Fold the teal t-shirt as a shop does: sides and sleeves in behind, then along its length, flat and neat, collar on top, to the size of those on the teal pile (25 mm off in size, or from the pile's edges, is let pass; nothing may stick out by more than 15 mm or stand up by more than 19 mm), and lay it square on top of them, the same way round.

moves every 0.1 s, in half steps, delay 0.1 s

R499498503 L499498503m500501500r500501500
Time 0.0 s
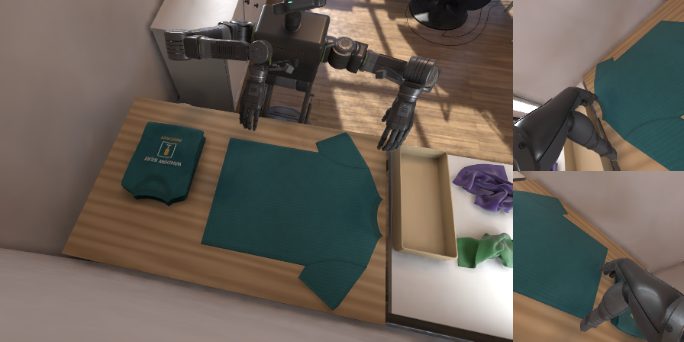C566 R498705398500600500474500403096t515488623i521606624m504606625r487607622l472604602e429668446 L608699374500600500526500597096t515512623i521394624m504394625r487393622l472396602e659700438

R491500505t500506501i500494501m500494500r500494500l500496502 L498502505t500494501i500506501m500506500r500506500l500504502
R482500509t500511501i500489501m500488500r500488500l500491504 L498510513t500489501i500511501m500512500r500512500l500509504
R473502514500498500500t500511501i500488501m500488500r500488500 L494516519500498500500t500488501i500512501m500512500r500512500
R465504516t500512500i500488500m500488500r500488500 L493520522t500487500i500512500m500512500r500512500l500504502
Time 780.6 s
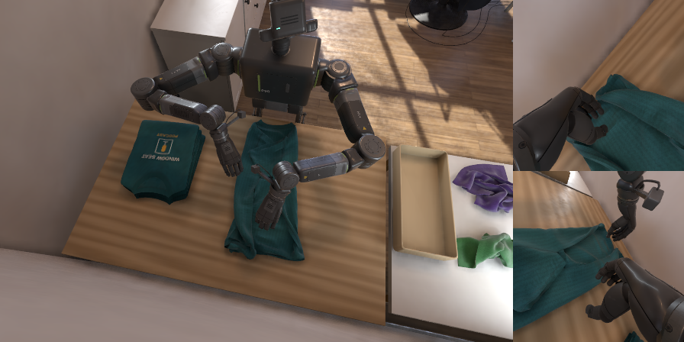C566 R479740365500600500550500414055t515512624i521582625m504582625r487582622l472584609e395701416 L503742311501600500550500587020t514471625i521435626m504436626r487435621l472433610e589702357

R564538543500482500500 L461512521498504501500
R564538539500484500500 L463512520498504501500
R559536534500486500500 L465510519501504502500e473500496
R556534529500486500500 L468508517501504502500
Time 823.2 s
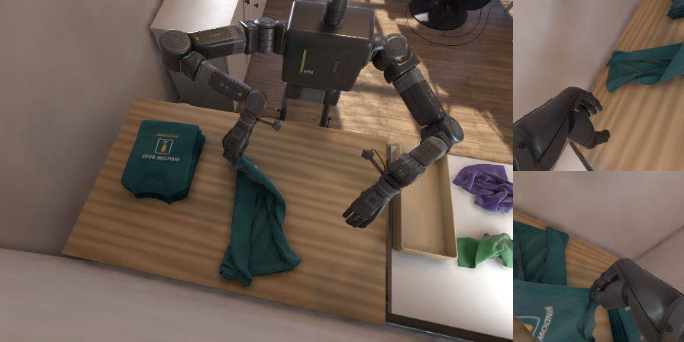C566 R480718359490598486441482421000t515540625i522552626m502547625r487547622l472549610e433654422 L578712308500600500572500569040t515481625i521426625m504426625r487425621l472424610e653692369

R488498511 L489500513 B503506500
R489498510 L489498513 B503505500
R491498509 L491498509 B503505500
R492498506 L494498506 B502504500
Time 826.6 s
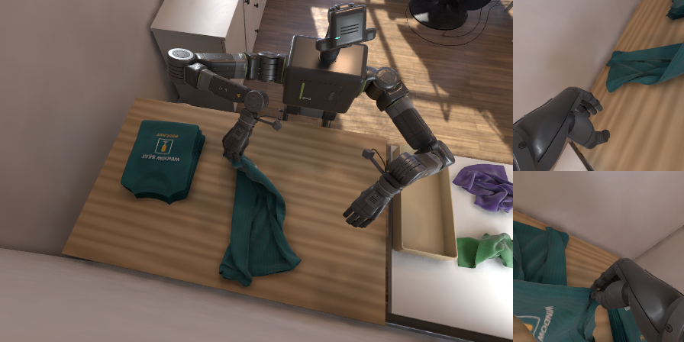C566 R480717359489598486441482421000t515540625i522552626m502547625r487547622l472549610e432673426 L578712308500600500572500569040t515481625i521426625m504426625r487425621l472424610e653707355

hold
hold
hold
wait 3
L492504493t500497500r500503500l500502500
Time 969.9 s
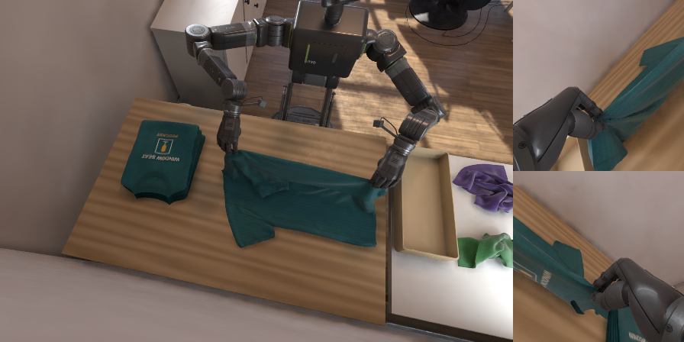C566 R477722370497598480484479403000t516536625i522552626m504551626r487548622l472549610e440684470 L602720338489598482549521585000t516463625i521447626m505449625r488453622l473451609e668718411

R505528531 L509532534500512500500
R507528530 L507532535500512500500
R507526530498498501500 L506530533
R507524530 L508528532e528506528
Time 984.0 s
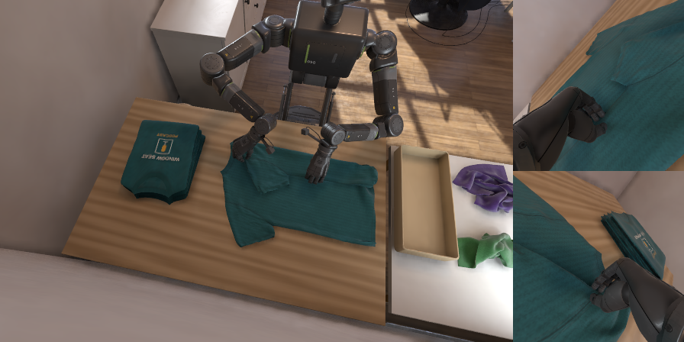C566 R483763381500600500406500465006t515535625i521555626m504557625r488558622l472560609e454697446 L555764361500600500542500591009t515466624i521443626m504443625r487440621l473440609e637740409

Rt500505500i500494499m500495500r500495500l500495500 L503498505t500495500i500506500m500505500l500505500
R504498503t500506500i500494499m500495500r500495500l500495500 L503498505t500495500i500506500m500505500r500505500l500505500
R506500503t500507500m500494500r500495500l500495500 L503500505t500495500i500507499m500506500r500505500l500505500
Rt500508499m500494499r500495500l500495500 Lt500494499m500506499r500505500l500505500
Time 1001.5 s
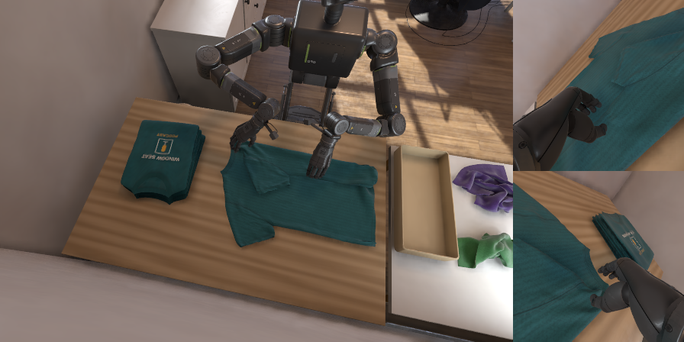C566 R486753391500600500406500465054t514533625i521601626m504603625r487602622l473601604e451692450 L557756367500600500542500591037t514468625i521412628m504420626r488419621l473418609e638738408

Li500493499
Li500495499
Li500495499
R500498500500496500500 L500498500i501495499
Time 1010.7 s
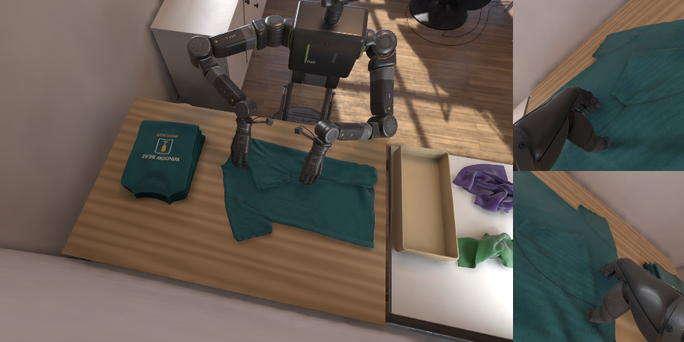C566 R486761383505600499474500403080t511506624i521601626m504603625r487602622l473601604e440696468 L548760362493600502533500594057t511492624i521420625m504420626r488419621l473418609e631740408

R503492514498500492500 L508494511504500512500
R503494519498500492500 L510494515504500512500
R504494520498500492500 L508496516504500512500
R503496519498500492500 L507498517503500510500
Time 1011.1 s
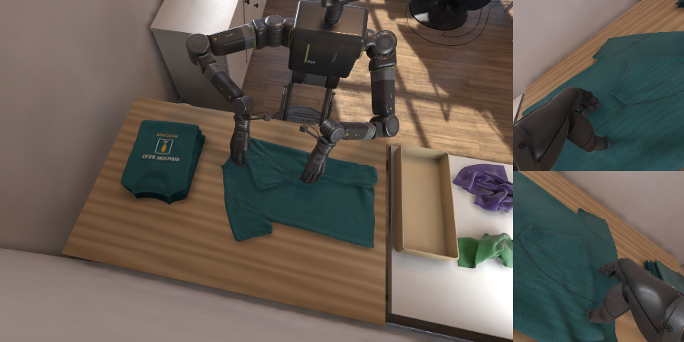C566 R486759386511599497474500403080t511506624i521601626m504603625r487602622l473601604e438696472 L549759364484599505533500594057t511492624i521420625m504420626r488419621l473418609e634742410

R503498514 L507498514502500508500
R503498510499500498500
hold
hold
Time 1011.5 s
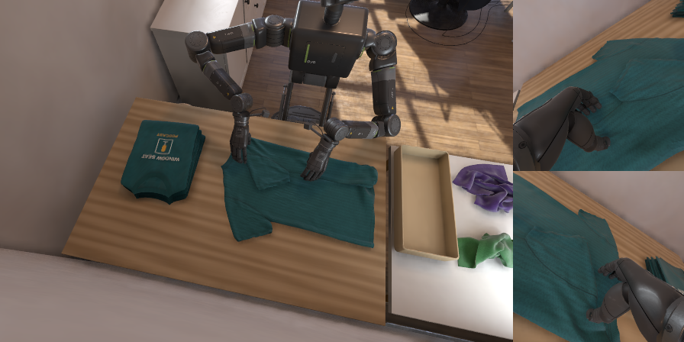C566 R487759389515599496474500403080t511506624i521601626m504603625r487602622l473601604e437697476 L550759367479598507533500594057t511492624i521420625m504420626r488419621l473418609e637744412

hold
Rt502514500
Rt504526500
Rt503525500
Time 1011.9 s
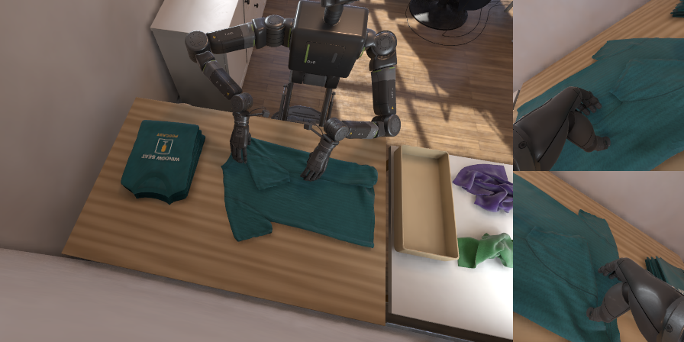C566 R487759389515599496474500403069t513518625i521601626m504603625r487602622l473601604e437697476 L550759367479598507533500594057t511492624i521420625m504420626r488419621l473418609e637744412

Rt502516500
hold
hold
hold
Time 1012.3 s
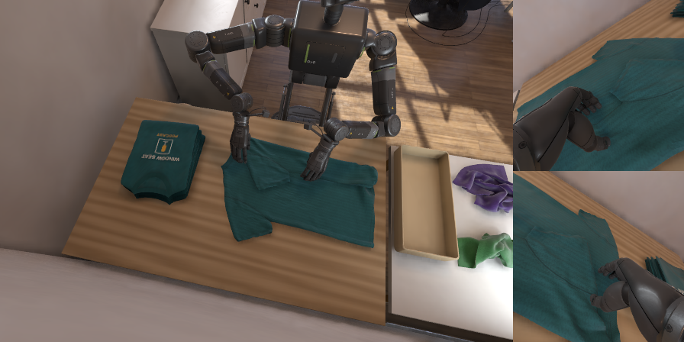C566 R487759389515599496474500403053t515534625i521601626m504603625r487602622l473601604e437697476 L550759367479598507533500594057t511492624i521420625m504420626r488419621l473418609e637744412

hold
hold
Lt503485500
Lt504477500
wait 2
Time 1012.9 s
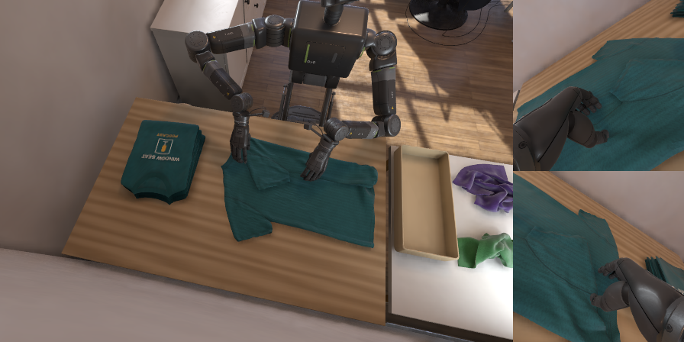C566 R487759389515599496474500403053t515534625i521601626m504603625r487602622l473601604e437697476 L550759367479598507533500594041t514475625i521420625m504420626r488419621l473418609e637744412

hold
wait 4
R501500502 L503500501
R501504502 L501504502
R503506501 L502508504
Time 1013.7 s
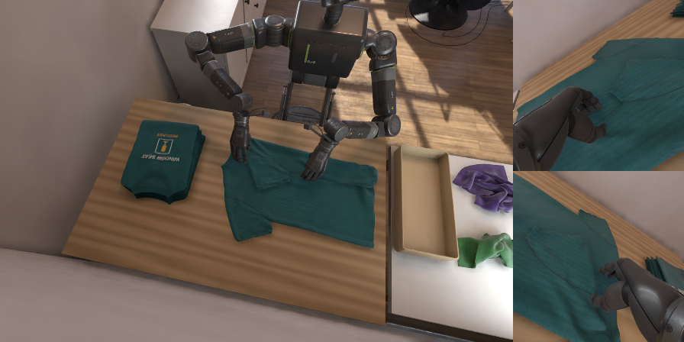C566 R487759389515599496474500403053t515534625i521601626m504603625r487602622l473601604e437697476 L550759366479598507533500594034t515469624i521420625m504420626r488419621l473418609e637744412

R503508501 L502510504
R503510501 L503510501
R503510501e501500497 L503510501
R501510502e501496497 L503510501
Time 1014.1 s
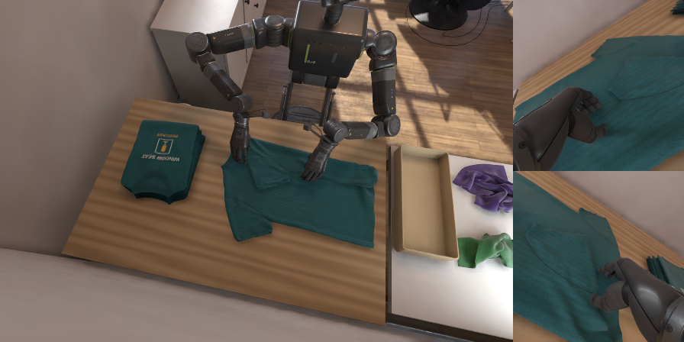C566 R487762388515599496474500403053t515534625i521601626m504603625r487602622l473601604e437697475 L550762367479598507533500594034t515469624i521420625m504420626r488419621l473418609e637745413

R501508502 L503510501
R501508502 L503510501
R503506501 L503506501
L503506501
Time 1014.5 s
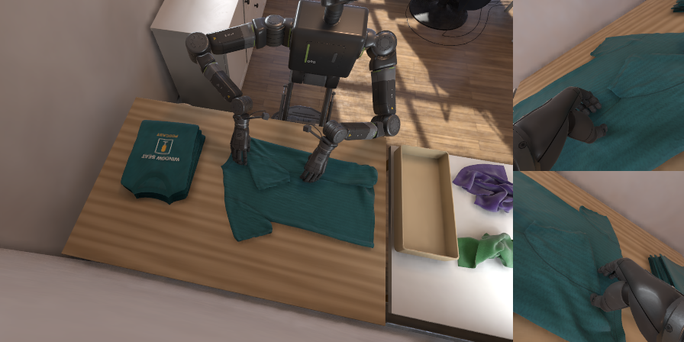C566 R487764388515599496474500403053t515534625i521601626m504603625r487602622l473601604e437697475 L550764367479598507533501594034t515469624i521420625m504420625r488419621l473418609e638746413

hold
hold
R501502502502500499500 L503506501504500500500
R501500502504500498500 L503504501506500499500
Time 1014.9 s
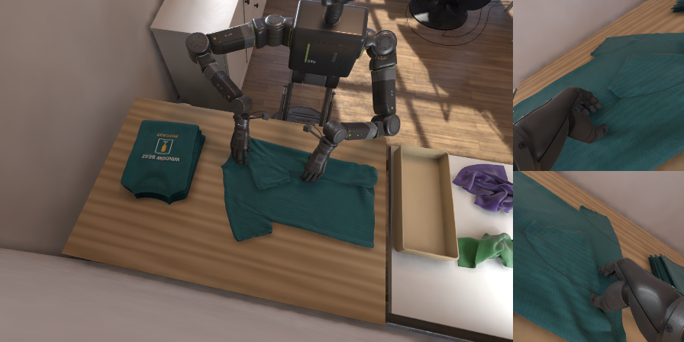C566 R487764389515599496474500403052t514534625i521601626m504603625r487602622l473601604e437697475 L550764367479597507533501594034t515469624i521420625m504420625r488419621l473418609e638746413

L501504502505500497500
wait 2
R503502501
hold
Rt500495499
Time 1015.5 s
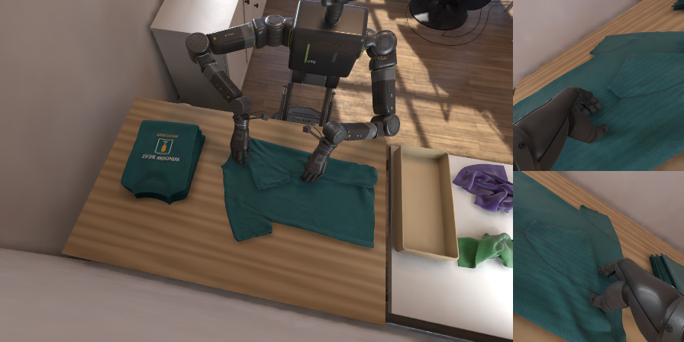C566 R487764388516599497474501403053t514534625i521601626m504603625r487602622l473601604e437697474 L550764367480598509533498594034t515469624i521420625m505420625r488419621l473418609e637745413

Rt498485499
hold
hold
hold
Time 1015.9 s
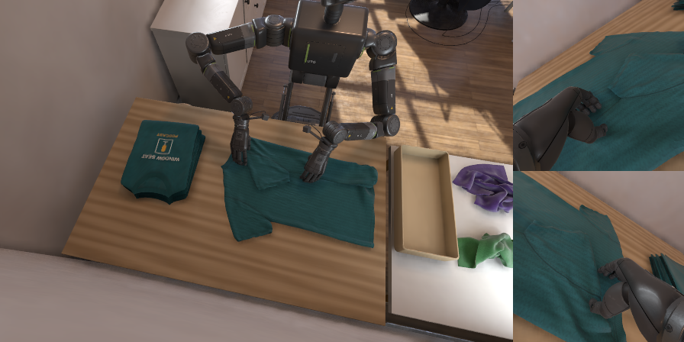C566 R487764388516599497474501403064t513522624i521601626m504602625r487602622l473601604e437697474 L550764367480598509533498594034t515469624i521420625m505420625r488419621l473418609e637745413

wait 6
Ri501508497
Ri502507498
hold
Ri501506497
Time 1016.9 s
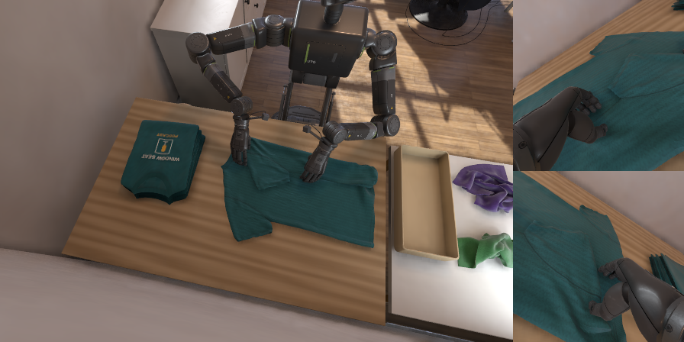C566 R487764388515599497474501403068t513520624i522605625m504602625r487602622l473601604e437697474 L550764367480598509533498594034t515469624i521420625m505420625r488419621l473418609e637745413

Ri501506497
Ri501509496
Ri501512494
Ri501511494
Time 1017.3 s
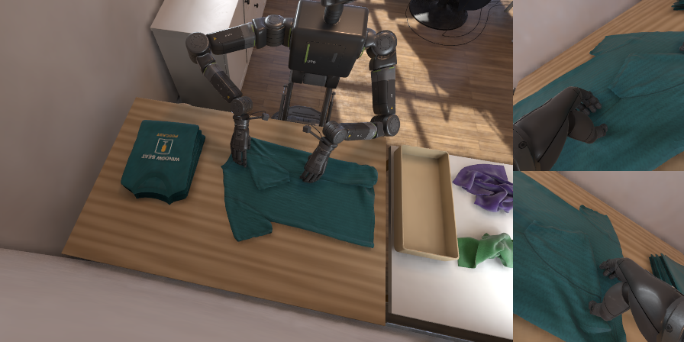C566 R487764388515599497474501403074t513520624i523615620m504602625r487602622l473601604e437697474 L550764367480598509533498594034t515469624i521420625m505420625r488419621l473418609e637745413

Ri501508495
Ri501508494
Ri501508494
Ri501509492
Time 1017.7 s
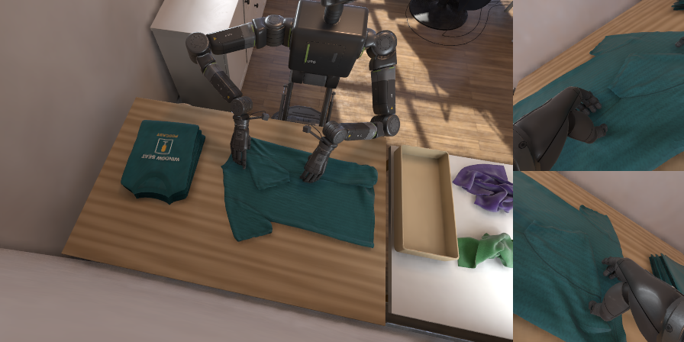C566 R487764388515599497474501403079t513520624i524626613m504602625r487602622l473601604e437697474 L550764367480598509533498594034t515469624i521420625m505420625r488419621l473418609e637745413

Ri500507494
hold
Ri500502499 L503506501501500502500
R502502504500500500500 L503506501498500501500
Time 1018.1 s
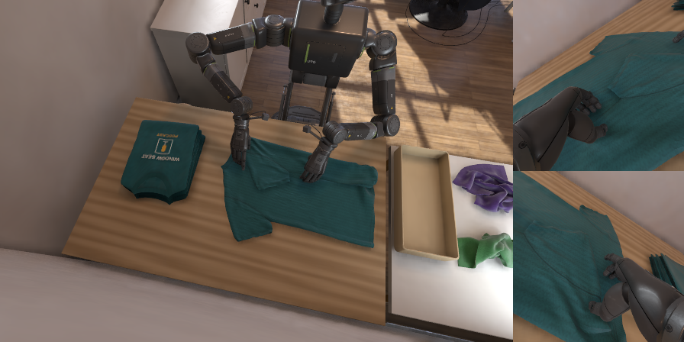C566 R487764388515599497474501403083t513520624i525635606m504602625r487602622l473601604e437697474 L550764367480598509533499594034t515469624i521420625m505420625r488419621l473418609e637745413

hold
R501502502500500500500
hold
hold
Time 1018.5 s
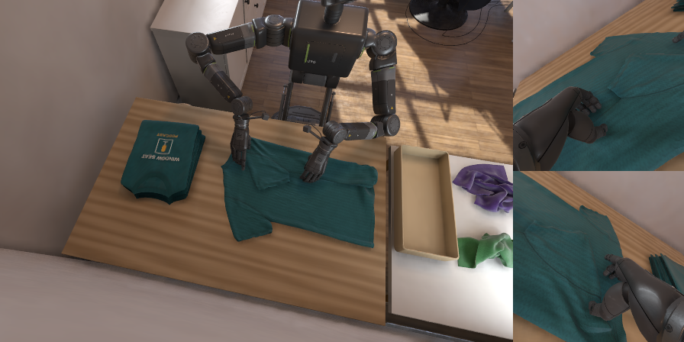C566 R487764388515599496474500403084t513520624i525635606m504603625r487603622l473601604e437697475 L550764366479598507533500594034t515469624i521420625m505420625r488420621l473418609e637746413

Rt499489500
Rt497481500
hold
hold
hold
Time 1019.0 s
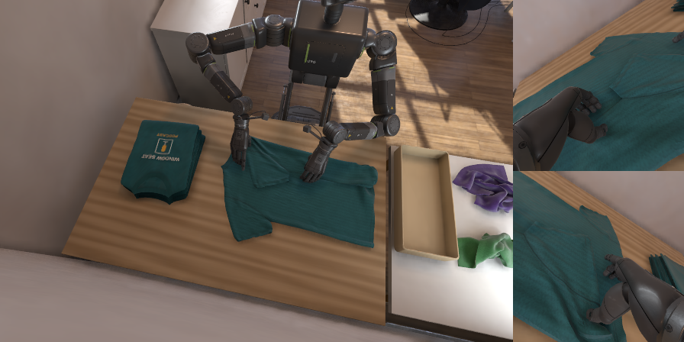C566 R487764388515599496474500403096t511505624i525635606m504602625r487603622l473601604e437698475 L550764366479598507533500594034t515469624i521420625m505420625r488420621l473418609e637746413

hold
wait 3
Lt497516500
Lt497517500
hold
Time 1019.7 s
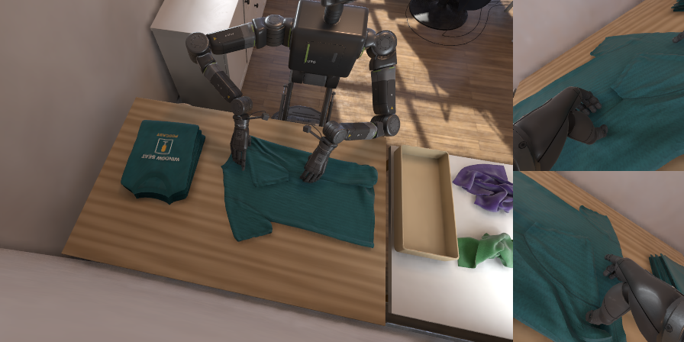C566 R487764388515599496474500403096t510503624i525635606m504602625r487603622l473601604e437698475 L550764366479598507533500594039t514474624i521420625m505420625r488420621l473418609e637746413

hold
hold
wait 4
Rt498493501
Rt497488499
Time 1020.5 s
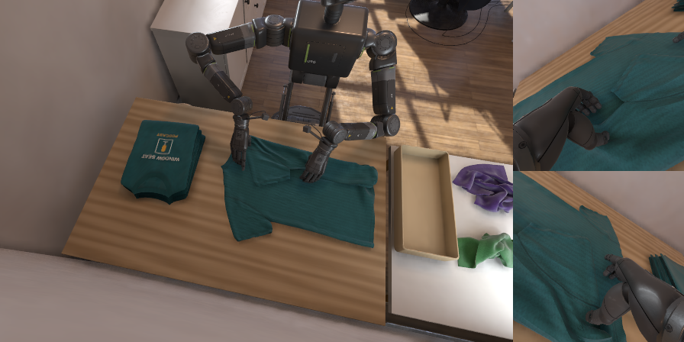C566 R487764388515599496474500403096t510503624i525635606m505602625r487603622l473601604e437698475 L550764366479598507533500594047t513482624i521420625m505421625r488420621l473418609e637745413

Rt497485497
Rt497485495
hold
hold
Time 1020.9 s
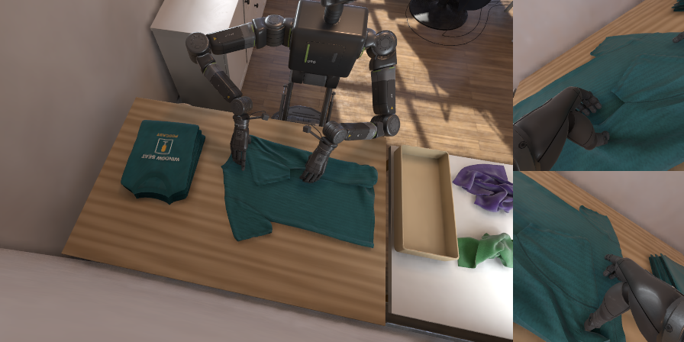C566 R487764388515599496474500403096t507488622i525635606m505602625r487603622l473601604e437697475 L550764366479598507533500594047t513483624i521420625m505421625r488420621l473418609e637745413

hold
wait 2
Lt497516500
Lt496518501
Lt496517500
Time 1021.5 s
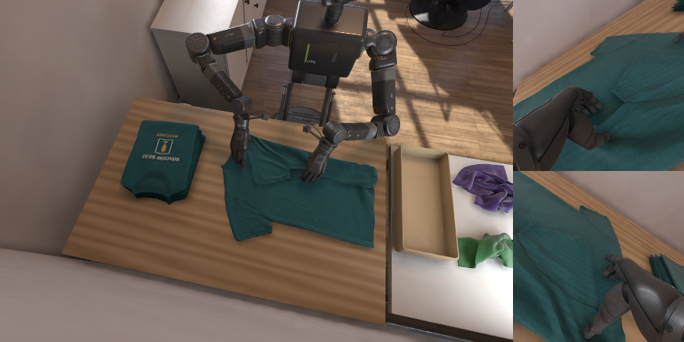C566 R487764388515599496474500403096t506483620i525635606m505602625r487603622l473601604e437698475 L550764366479598507533500594049t513485624i521420625m505421625r488420621l473418609e637745413

Lt496516498
L503506505t496517497
hold
hold
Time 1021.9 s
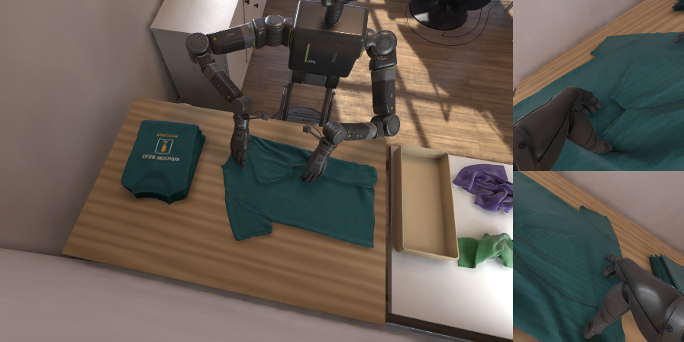C566 R487764388515599496474500403096t506483620i525635606m505602625r487603622l473601604e437698475 L550764366479598508533500594068t509503624i521420625m504421625r488420621l473418609e637745413

hold
hold
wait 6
R503498501 L502504504e504496498
R504490503 L502494504
